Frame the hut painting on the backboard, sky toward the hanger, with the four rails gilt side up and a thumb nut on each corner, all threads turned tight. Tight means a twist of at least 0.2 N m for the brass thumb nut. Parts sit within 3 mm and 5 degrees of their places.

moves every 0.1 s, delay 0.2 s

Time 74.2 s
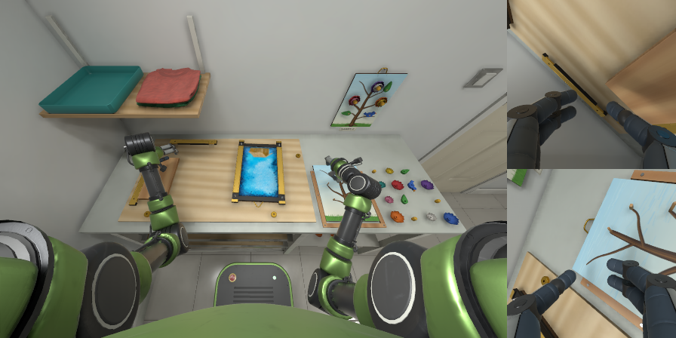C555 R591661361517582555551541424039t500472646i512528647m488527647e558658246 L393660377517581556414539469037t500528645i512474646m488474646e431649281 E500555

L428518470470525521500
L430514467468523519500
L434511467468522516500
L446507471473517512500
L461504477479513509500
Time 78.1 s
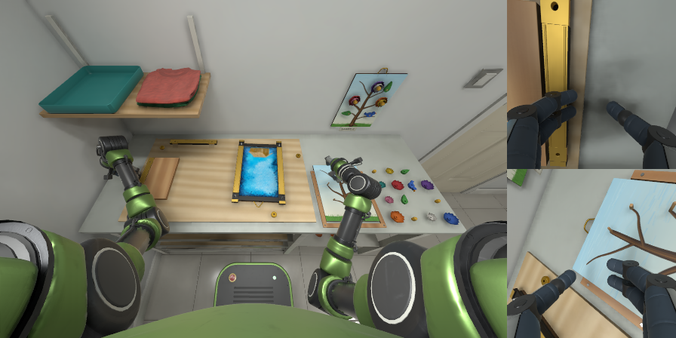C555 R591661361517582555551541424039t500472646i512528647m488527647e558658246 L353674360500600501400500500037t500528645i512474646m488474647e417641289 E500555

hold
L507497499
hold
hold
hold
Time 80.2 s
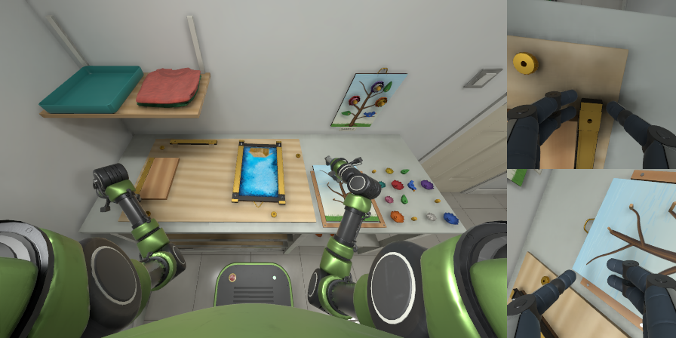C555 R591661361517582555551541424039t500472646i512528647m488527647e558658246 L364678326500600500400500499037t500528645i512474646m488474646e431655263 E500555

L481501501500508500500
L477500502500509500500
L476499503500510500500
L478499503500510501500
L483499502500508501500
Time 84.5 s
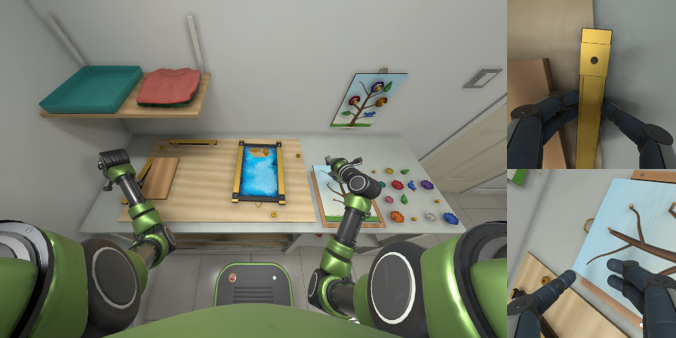C555 R591661361517582555551541424039t500472646i512528647m488527647e558658246 L357678348500600500401500517024t500519644i512478646m488478646e422648278 E500555

L554476499500514500500
L571483500500519500500
L581488501500523500500t500481493i500523492m500512496
L585492503500526499500t500484494i500522492m500505499
L587494506499528499500
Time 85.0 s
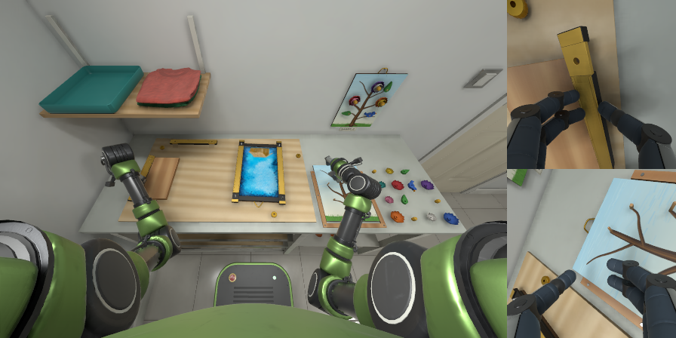C555 R592661361517582555551541424039t500472646i512528647m488527647e558658246 L373669349499600501405499530017t500516642i512472648m488492641e430652274 E500555

L590496509498531498500
L593499513496534497500t500472490i500534489
L595501517494538495500
L588499523495537496500t500483494i500517494m500502500
L583496527497534496500t500515508i500490505m500488506
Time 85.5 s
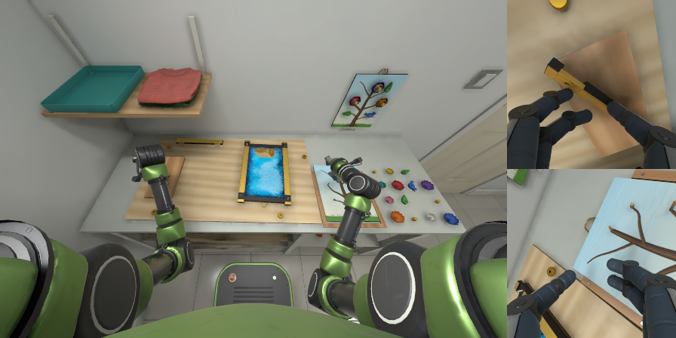C555 R592661361517582555551541424039t500472646i512528647m488527647e558658246 L405667352496600503418495558000t500507639i512489643m488495641e441655269 E500555

L569497526499527497500
L546498518
L523499510500509499500m500496501
hold
hold
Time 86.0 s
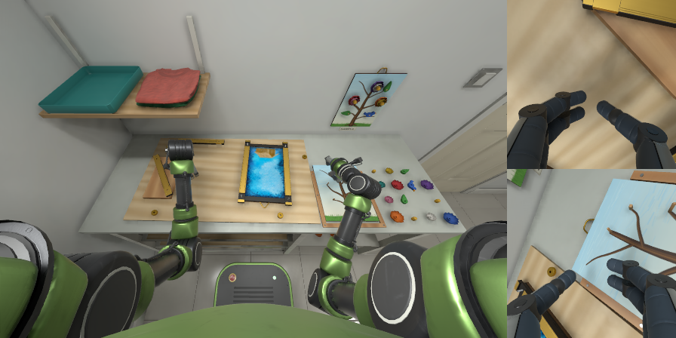C555 R591661361517582555551541424039t500472646i512528647m488527647e558658246 L432666361500600500445500583017t500517645i512483646m488483647e445654272 E500555

hold
L494500500500495500500t500502500i500498500m500498500
L488500500501489500500t500510500i500490500m500490500
L477501501501480500500t500511500i500489500m500489500
L468502502501472500500
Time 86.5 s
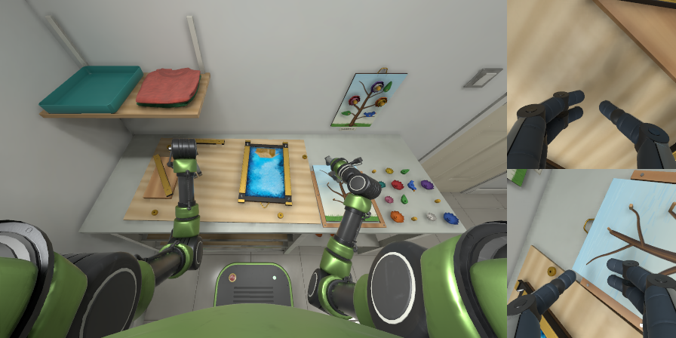C555 R591661361517582555551541424039t500472646i512528647m488527647e558658246 L432666362500600500445500583021t500520645i512482646m488482647e445654273 E500555

L461503503501466501500t500504500
L458503503502463501500
L457503503502462501500
L456502503502461501500
L456502503502461501500
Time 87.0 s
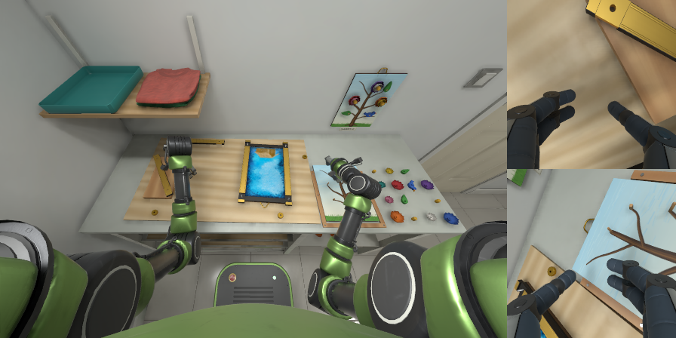C555 R591661361517582555551541424039t500472646i512528647m488527647e558658246 L420667363500600502417499556041t500530645i512472647m488471647e442652277 E500555

L456502503502461501500
L456503503501461502500
L456503503501461502500
L457502503501462501500
L458502503502463501500
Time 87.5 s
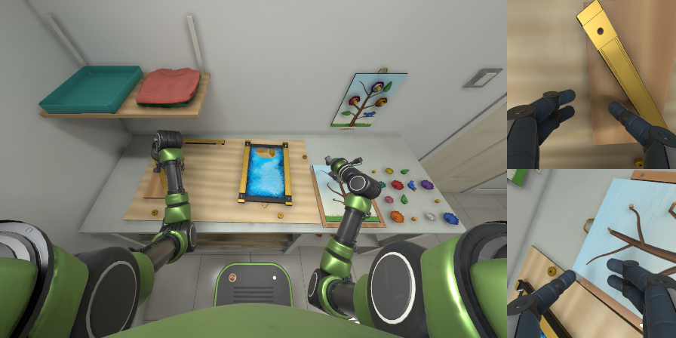C555 R591661361517582555551541424039t500472646i512528647m488527647e558658246 L403668365497600503400497507041t500530645i512471647m488471647e437648285 E500555

L465501502502469501500
L473501501501476501500
L483500500501485501500
hold
hold
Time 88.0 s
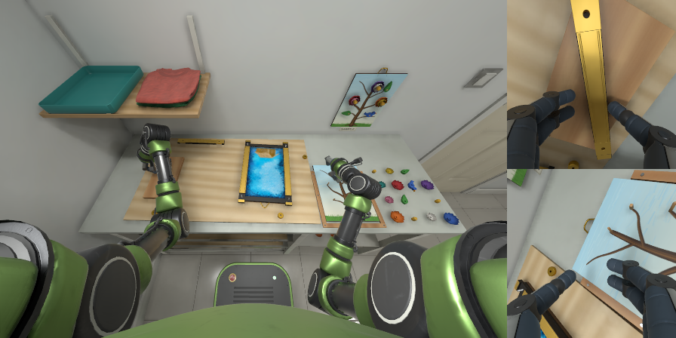C555 R591661361517582555551541424039t500472646i512528647m488527647e558658246 L389669366495600503407497464041t500530645i512471647m488471647e431643293 E500555

hold
hold
L501504498500496498500
L502509498501492496500
L502513497501490497500
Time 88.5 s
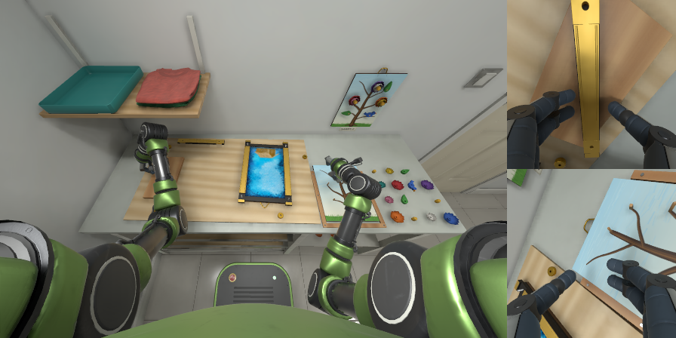C555 R591661361517582555551541424039t500472646i512528647m488527647e558658246 L387669366495600504409496460041t500530645i512471647m488471647e431643293 E500555

L502514498501490498500
L502513498
L501510499500495499500
hold
L500503499500499500500
